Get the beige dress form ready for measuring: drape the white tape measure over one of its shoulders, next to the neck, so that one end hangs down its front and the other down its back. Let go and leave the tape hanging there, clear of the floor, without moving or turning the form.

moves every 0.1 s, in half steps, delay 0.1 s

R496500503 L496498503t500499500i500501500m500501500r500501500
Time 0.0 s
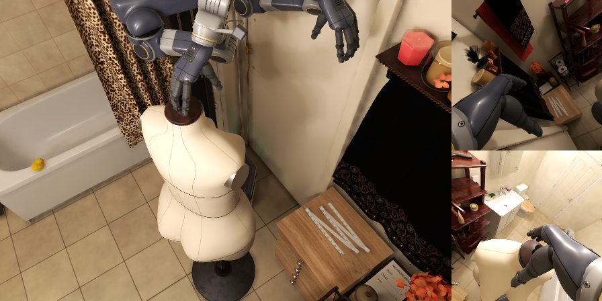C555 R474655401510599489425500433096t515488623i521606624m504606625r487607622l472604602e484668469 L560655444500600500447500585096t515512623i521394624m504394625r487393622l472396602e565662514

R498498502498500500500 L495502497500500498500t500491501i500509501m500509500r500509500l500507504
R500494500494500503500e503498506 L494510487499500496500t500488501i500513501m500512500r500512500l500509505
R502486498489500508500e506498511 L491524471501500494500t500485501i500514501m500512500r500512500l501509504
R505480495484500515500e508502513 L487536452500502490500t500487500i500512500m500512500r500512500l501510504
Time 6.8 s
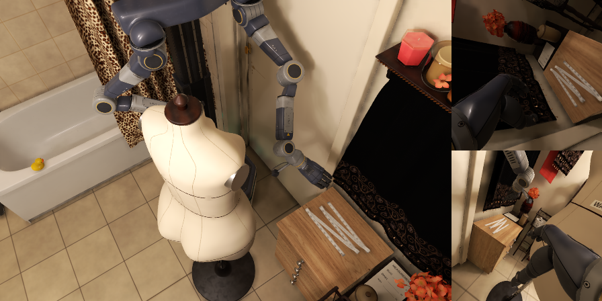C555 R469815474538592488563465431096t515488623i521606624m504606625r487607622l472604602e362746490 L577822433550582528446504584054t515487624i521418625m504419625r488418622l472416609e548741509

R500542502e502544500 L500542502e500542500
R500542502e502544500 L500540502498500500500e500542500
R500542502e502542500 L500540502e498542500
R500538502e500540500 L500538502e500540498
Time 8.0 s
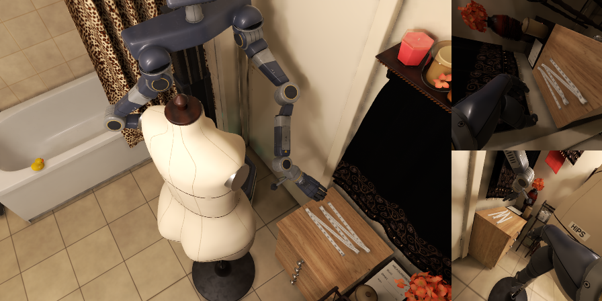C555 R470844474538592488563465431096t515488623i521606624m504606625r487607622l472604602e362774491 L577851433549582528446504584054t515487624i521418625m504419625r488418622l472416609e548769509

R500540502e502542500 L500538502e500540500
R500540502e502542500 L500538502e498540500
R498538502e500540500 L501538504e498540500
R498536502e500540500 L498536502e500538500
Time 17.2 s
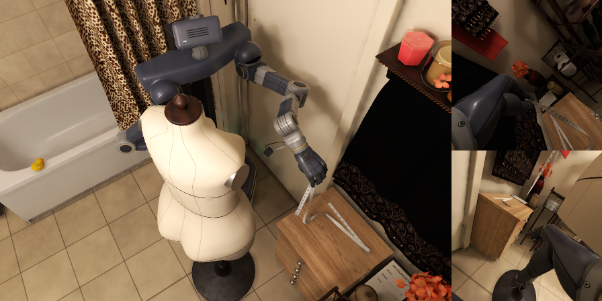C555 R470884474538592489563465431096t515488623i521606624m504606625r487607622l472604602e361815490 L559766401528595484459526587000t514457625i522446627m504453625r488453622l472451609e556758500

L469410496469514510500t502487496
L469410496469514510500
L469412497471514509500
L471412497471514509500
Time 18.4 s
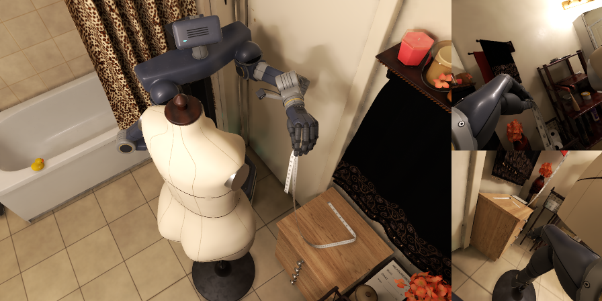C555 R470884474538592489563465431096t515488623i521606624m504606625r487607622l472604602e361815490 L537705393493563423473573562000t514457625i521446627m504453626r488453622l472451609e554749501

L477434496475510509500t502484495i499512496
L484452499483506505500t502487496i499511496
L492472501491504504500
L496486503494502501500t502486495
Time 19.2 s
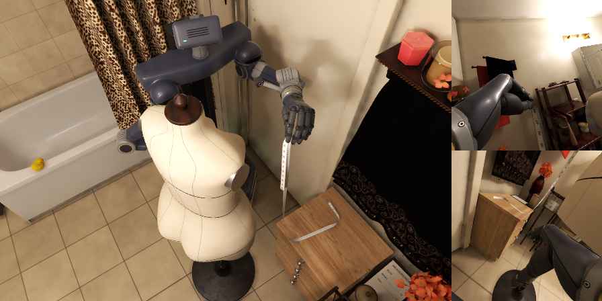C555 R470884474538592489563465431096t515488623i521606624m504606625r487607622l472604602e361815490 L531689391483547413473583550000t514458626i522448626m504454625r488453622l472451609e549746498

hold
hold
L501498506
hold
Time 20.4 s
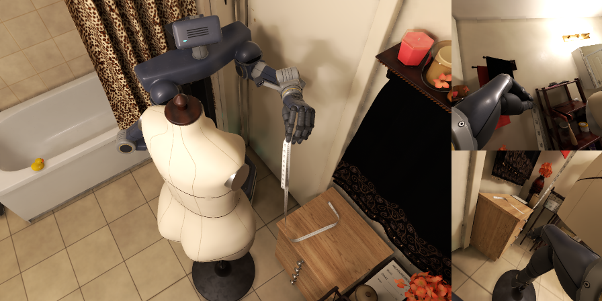C555 R470884474538592489563465431096t515488623i521606624m504606625r487607622l472604602e361815490 L531689392483547413473583550000t514458626i522448626m504454625r488453622l472451609e549747498

hold
hold
hold
hold
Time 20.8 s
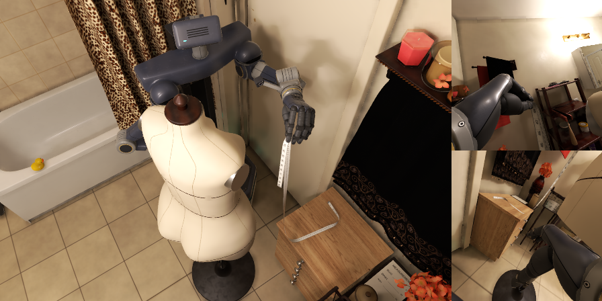C555 R470884474538592489563465431096t515488623i521606624m504606625r487607622l472604602e361815490 L531689392483547413473583550000t514458626i522448626m504454625r488453622l472451609e549747498

hold
hold
hold
hold
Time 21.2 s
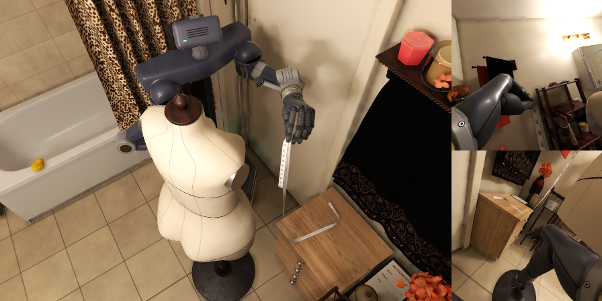C555 R470884474538592489563465431096t515488623i521606624m504606625r487607622l472604602e361815490 L531689392483547413473583550000t514458626i522448626m504454625r488453622l472451609e549747498

hold
hold
hold
hold
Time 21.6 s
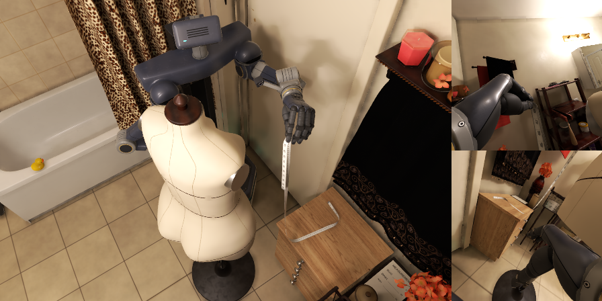C555 R470884474538592489563465431096t515488623i521606624m504606625r487607622l472604602e361815490 L531689392483547413473583550000t514458626i522448626m504454625r488453622l472451609e549747498

hold
hold
hold
hold
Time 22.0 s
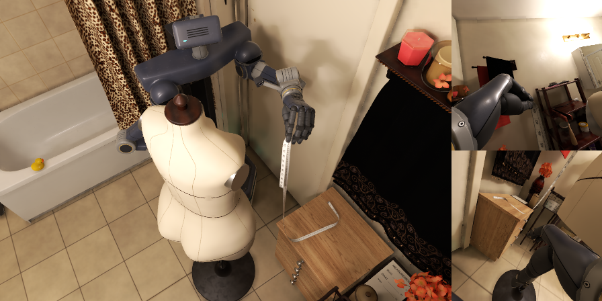C555 R470884474538592489563465431096t515488623i521606624m504606625r487607622l472604602e361815490 L531689392483547413473583550000t514458626i522448626m504454625r488453622l472451609e549747498

hold
hold
hold
hold
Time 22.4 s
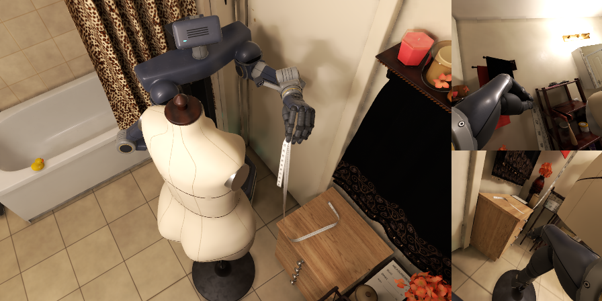C555 R470884474538592489563465431096t515488623i521606624m504606625r487607622l472604602e361815490 L531689392483547413473583550000t514458626i522448626m504454625r488453622l472451609e549747498

hold
hold
hold
hold
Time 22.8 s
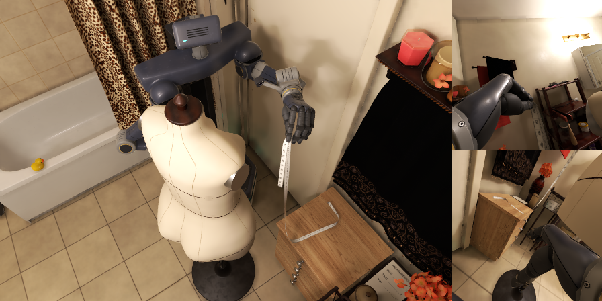C555 R470884474538592489563465431096t515488623i521606624m504606625r487607622l472604602e361815490 L531689392483547413473583550000t514458626i522447626m504454625r488453622l472451609e549747498

hold
hold
hold
hold
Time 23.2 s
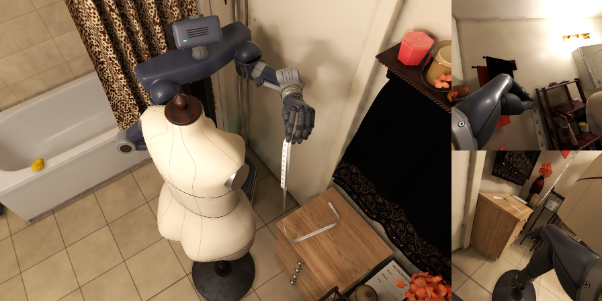C555 R470884474538592489563465431096t515488623i521606624m504606625r487607622l472604602e361815490 L531689392483547413473583550000t514458626i522447626m504454625r488453622l472451609e549747498

hold
R500496502 L501496504e503492504
R500490502e502492500 L501490504e503486504
R500484502e502484500 L501482504e500482500
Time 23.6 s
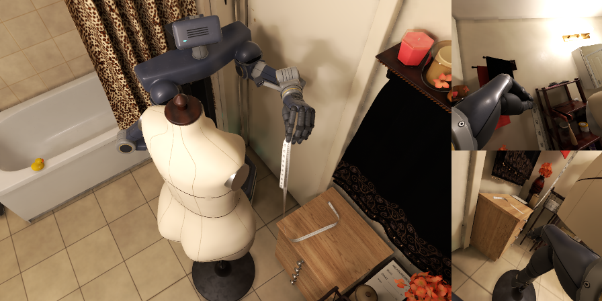C555 R470883474538592489563465431096t515488623i521606624m504606625r487607622l472604602e361815490 L531689392483547413473582550000t514458626i522448626m504454625r488453622l472451609e549746498

R500478502e502478500 L499474504e498476498
R500470502e502470500 L499468504e498470498
R500462502e500462500 L499462504e500462500
R498456502e500458500 L499456504e498458500
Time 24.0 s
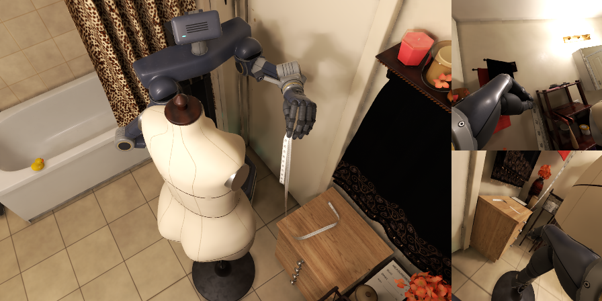C555 R470877474538592489563465431096t515488623i521606624m504606625r487607622l472604602e361810490 L531682392483547413473582550000t514458626i522448626m504454625r488453622l472451609e549741499

R498450502e498456500 L501448504e494452499
R500450502e498458500 L501448504e493452497
R500456500e500460500 L501456504e498458498
R500458500e500460498 L501460504e498460498
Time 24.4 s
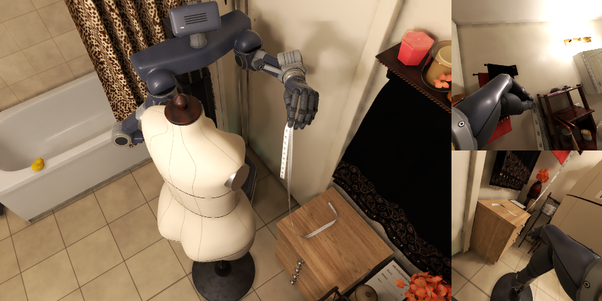C555 R470867474538592489563465431096t515488623i521606624m504606625r487607622l472604602e361800490 L531672392483547413473583550000t514458626i522448626m504454625r488453622l472451609e549730498

R500460502e502462498 L501462504e500462500
R500462502e502462500 L501460504e500462500
R500460502e502462500 L501458504e498460498
R500460502e500462500 L501460504e498462498
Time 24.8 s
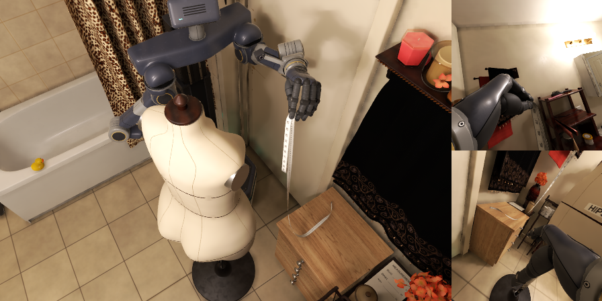C555 R470858474538592489563465431096t515488623i521606624m504606625r487607622l472604602e361791490 L531663392483547413473582550000t514458626i522448626m504454625r488453622l472451609e549721499

R498462502e500464500 L501462504e500464500
R498464502e500464500 L501462504e500464500
R500462502e502464500 L501462504e500462498
R500462502e502464500 L499462504e500462498
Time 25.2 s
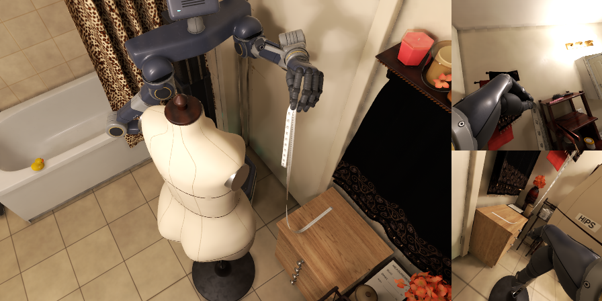C555 R469849474538592489563465431096t515488623i521606624m504606625r487607622l472604602e361783490 L531654392483547413473583550000t514458625i522447626m504454625r488453622l472451609e548713499

R500462502e502464500 L499462504e500462498
R500462502e502464500 L501462504e500462498
R500462502e502464500 L501460504e500462498
R500462502e502462500 L501462504e500462498
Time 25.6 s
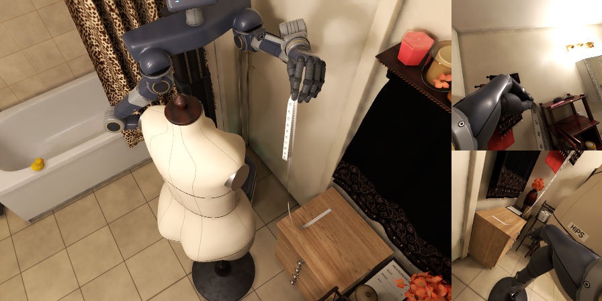C555 R470841474538592489563465431096t515488623i521606624m504606625r487607622l472604602e361775490 L531646392483547413473582550000t514458625i522447626m504454625r488453622l472451609e548704499

R500458502e500460500 L501458504e498460498
R500460502e500462500 L501458504e498460500
R498462502e502464500 L499460506e500462500
R498464502e502464500 L501462506e500464500
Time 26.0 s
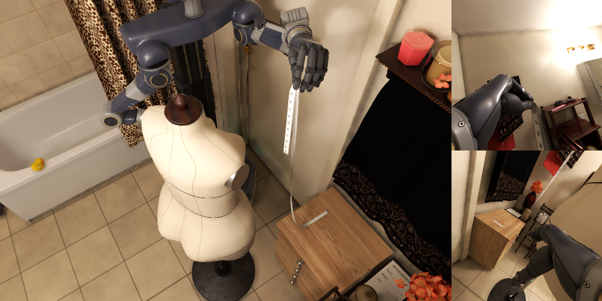C555 R470832474538592489563465431096t515488623i521606624m504606625r487607622l472604602e361766490 L531637391483547413473582550000t514458625i522447626m504454625r488453622l472451609e548695498

R501464504e502464500 L501464504e500464498
R501462504e502462500 L501462504e500462498
R500458502e502460500 L499460504e500460498
R500456502e500460500 L499456504e498458498
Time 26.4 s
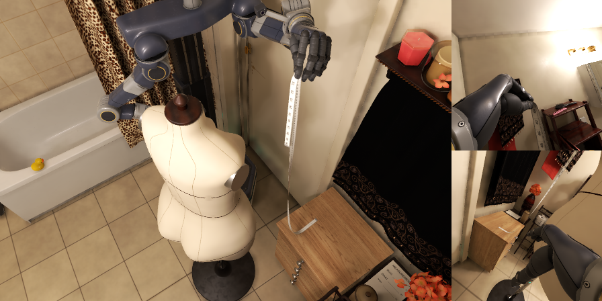C555 R470824474538592489563465431096t515488623i521606624m504606625r487607622l472604602e361757490 L531629392483547413473583550000t514458625i522447626m504454625r488453622l472451609e549687499

R500458502e500462500 L501458504e498460498
R498464502e502462500 L499462504e500462500
R498462502e502462500 L501460504e500462500
R500460502e502462500 L501460506e500462498
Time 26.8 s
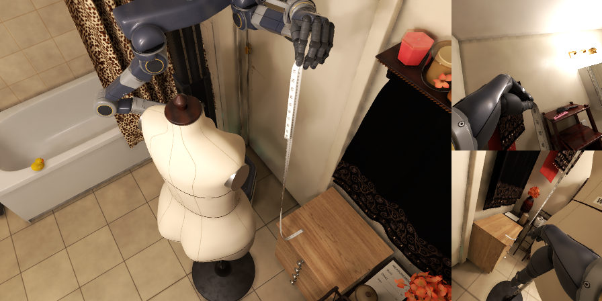C555 R469815474538592488563465431096t515488623i521606624m504606625r487607622l472604602e361748490 L531620391483547413473583550000t514458625i522447626m504454625r488453622l472451609e549678499

R500460502e502462500 L499460506e498462498
R500460502e502462500 L501460504e498460498
R501462504e502462500 L501462504e500462500
R501468504e504464499 L499468504e504468499
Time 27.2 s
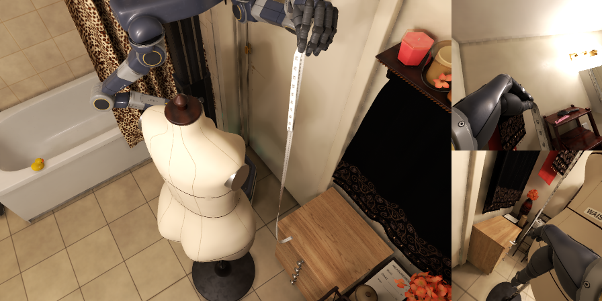C555 R470806474538592489563465431096t515488623i521606624m504606625r487607622l472604602e361740490 L531611391483547413473582550000t514458625i522447626m504454625r488453622l472451609e549670498

R500478502e504472499 L501476504e504476499
R500486502e502484500 L501484504e502484500
R500492502e500494500
Re500498500
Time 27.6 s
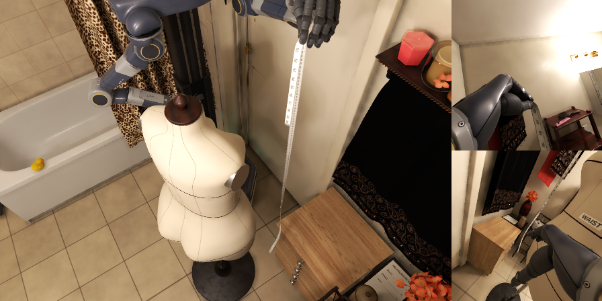C555 R470802474538592489563465431096t515488623i521606624m504606625r487607622l472604602e362733490 L531607391483547413473582550000t514458625i522447626m504454625r488453622l472451609e550664499

hold
L499496506
hold
hold
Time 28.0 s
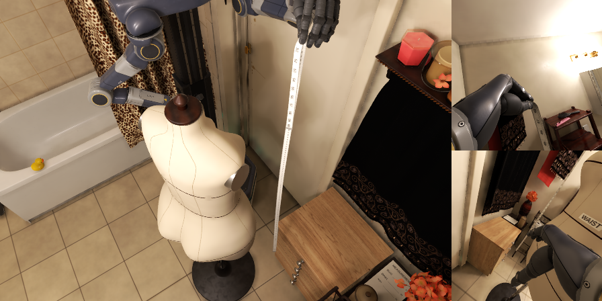C555 R470802474538592489563465431096t515488623i521606624m504606625r487607622l472604602e361733490 L531607391483547413473583550000t514458625i522447626m504454625r488453622l472451609e550664499

hold
L501498504
hold
hold
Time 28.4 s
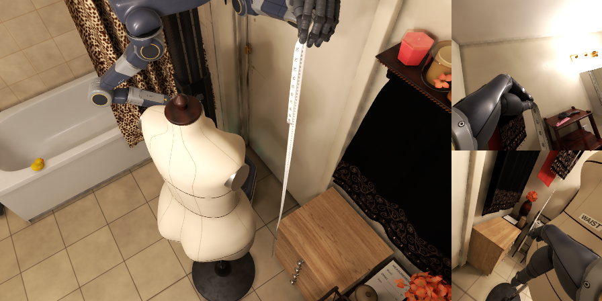C555 R470802474538592489563465431096t515488623i521606624m504606625r487607622l472604602e361733490 L531607392483547413473582550000t514458625i522447626m504454625r488453622l472451609e550664499

hold
hold
hold
hold
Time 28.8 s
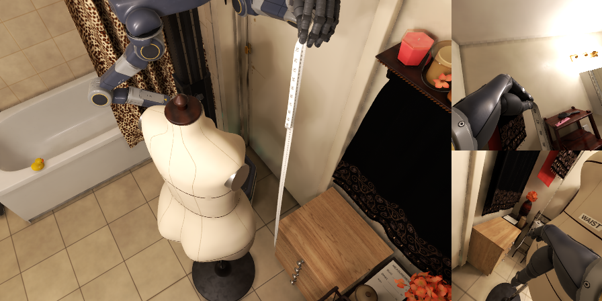C555 R470802474538592489563465431096t515488623i521606624m504606625r487607622l472604602e361733490 L531607391483547413473583550000t514458625i522447626m504454625r488453622l472451609e550664499

hold
hold
hold
hold
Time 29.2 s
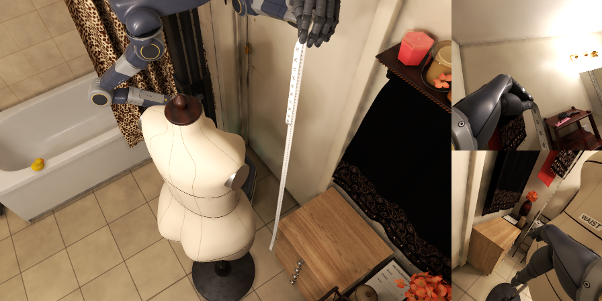C555 R470802474538592489563465431096t515488623i521606624m504606625r487607622l472604602e361733490 L531607391483547413473583550000t514458625i522447626m504454625r488453622l472451609e550664499

hold
hold
hold
hold
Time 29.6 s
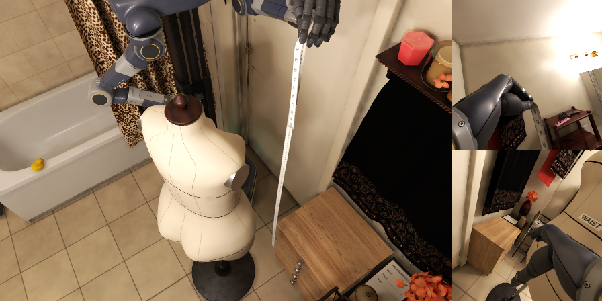C555 R470802474538592489563465431096t515488623i521606624m504606625r487607622l472604602e361733490 L531607392483547413473583550000t514458625i522447626m504454625r488453622l472451609e550664499

hold
hold
hold
hold
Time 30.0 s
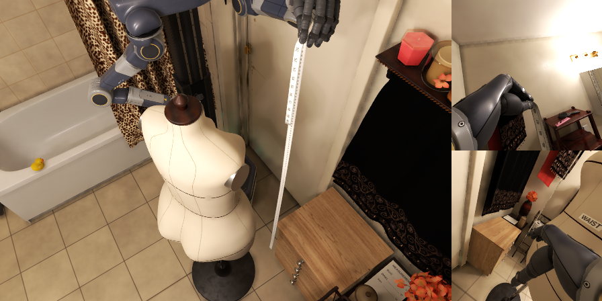C555 R470802474538592489563465431096t515488623i521606624m504606625r487607622l472604602e361733490 L531607392483547413473583550000t514458625i522447626m504454625r488453622l472451609e550664499

hold
hold
hold
hold
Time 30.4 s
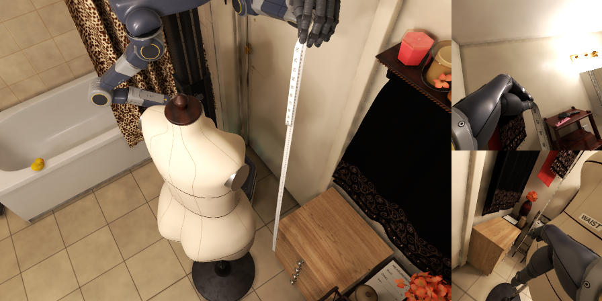C555 R470802474538592489563465431096t515488623i521606624m504606625r487607622l472604602e361733490 L531607392483547413473583550000t514458625i522447626m504454625r488453622l472451609e550664499

hold
hold
hold
hold
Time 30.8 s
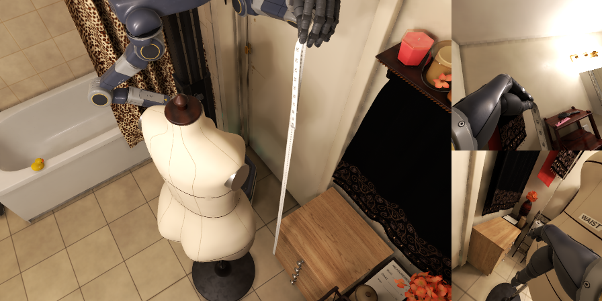C555 R470802474538592489563465431096t515488623i521606624m504606625r487607622l472604602e361733490 L531607392483547413473583550000t514458625i522447626m504454625r488453622l472451609e550664499

hold
hold
hold
hold
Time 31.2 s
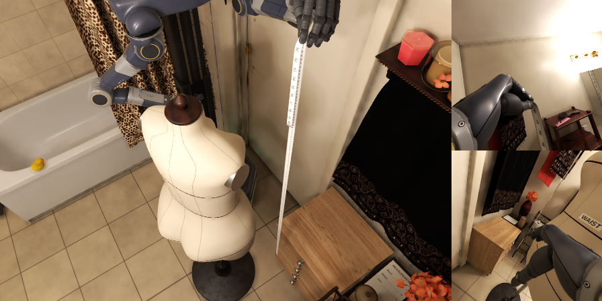C555 R470802474538592489563465431096t515488623i521606624m504606625r487607622l472604602e361733490 L531607392483547413473583550000t514458625i522447626m504454625r488453622l472451609e550664499

hold
hold
hold
hold
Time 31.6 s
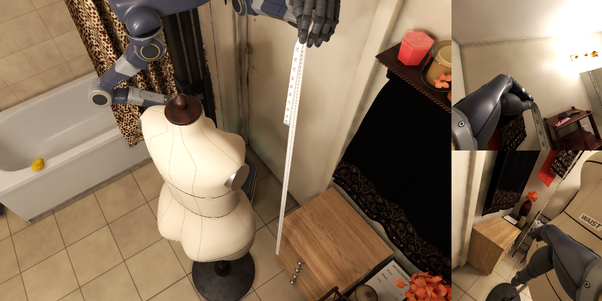C555 R470802474538592489563465431096t515488623i521606624m504606625r487607622l472604602e361733490 L531607392483547413473583550000t514458625i522447626m504454625r488453622l472451609e550664499

hold
hold
hold
hold
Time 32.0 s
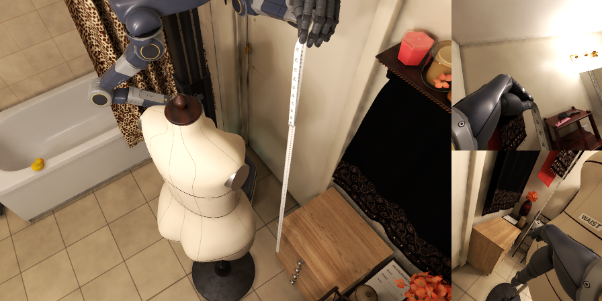C555 R470802474538592489563465431096t515488623i521606624m504606625r487607622l472604602e361733490 L531607392483547413473583550000t514458625i522447626m504454625r488453622l472451609e550664499

hold
hold
hold
hold
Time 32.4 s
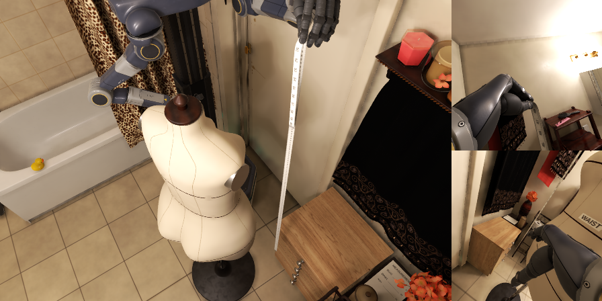C555 R470802474538592489563465431096t515488623i521606624m504606625r487607622l472604602e361733490 L531607392483547413473583550000t514458625i522447626m504454625r488453622l472451609e550664499

hold
hold
hold
hold
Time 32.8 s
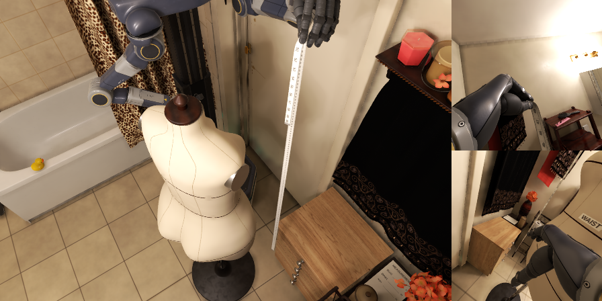C555 R470802474538592489563465431096t515488623i521606624m504606625r487607622l472604602e361733490 L531607392483547413473583550000t514458625i522447626m504454625r488453622l472451609e550664499

hold
hold
hold
hold
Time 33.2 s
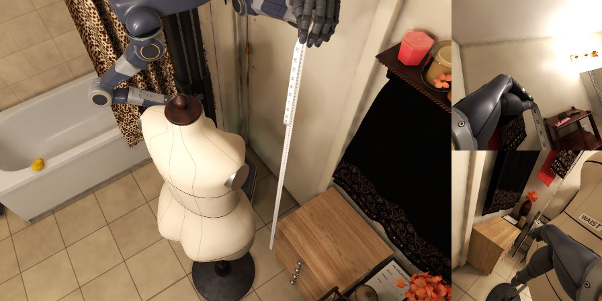C555 R470802474538592489563465431096t515488623i521606624m504606625r487607622l472604602e361733490 L531607392483547413473583550000t514458625i522447626m504454625r488453622l472451609e550664499

hold
hold
hold
hold
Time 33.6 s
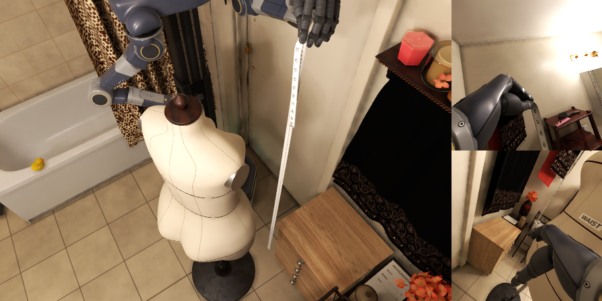C555 R470802474538592489563465431096t515488623i521606624m504606625r487607622l472604602e361733490 L531607392483547413473583550000t514458625i522447626m504454625r488453622l472451609e550664499

hold
hold
hold
hold
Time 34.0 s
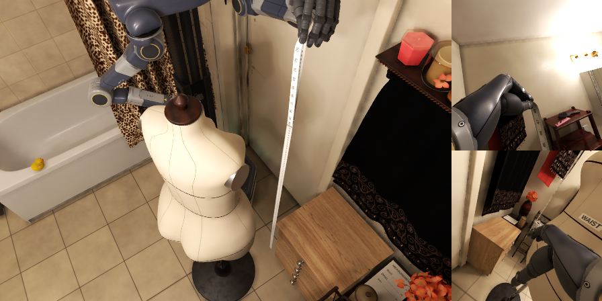C555 R470802474538592489563465431096t515488623i521606624m504606625r487607622l472604602e361733490 L531607392483547413473583550000t514458625i522447626m504454625r488453622l472451609e550664499

hold
hold
hold
hold
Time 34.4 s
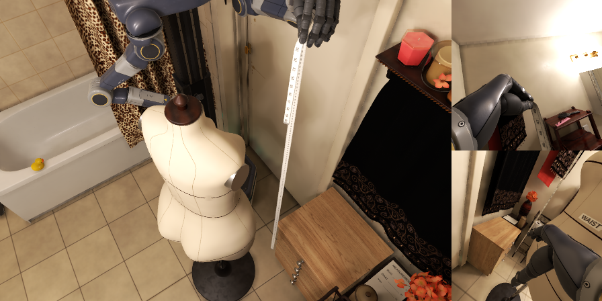C555 R470802474538592489563465431096t515488623i521606624m504606625r487607622l472604602e361733490 L531607392483547413473583550000t514458625i522447626m504454625r488453622l472451609e550664499

hold
hold
hold
hold
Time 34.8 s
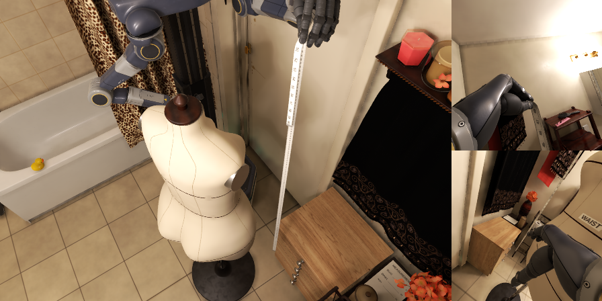C555 R470802474538592489563465431096t515488623i521606624m504606625r487607622l472604602e361733490 L531607392483547413473583550000t514458625i522447626m504454625r488453622l472451609e550664499

hold
hold
hold
hold
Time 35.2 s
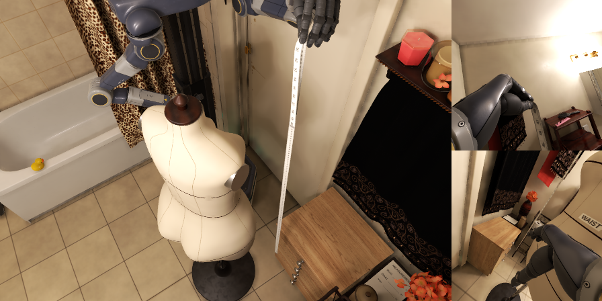C555 R470802474538592489563465431096t515488623i521606624m504606625r487607622l472604602e361733490 L531607392483547413473583550000t514458625i522447626m504454625r488453622l472451609e550664499

hold
hold
hold
hold
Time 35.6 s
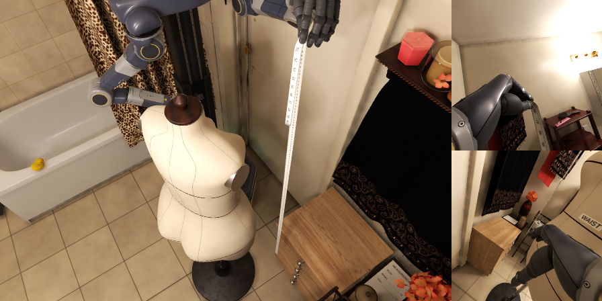C555 R470802474538592489563465431096t515488623i521606624m504606625r487607622l472604602e361733490 L531607392483547413473583550000t514458625i522447626m504454625r488453622l472451609e550664499

hold
hold
hold
hold
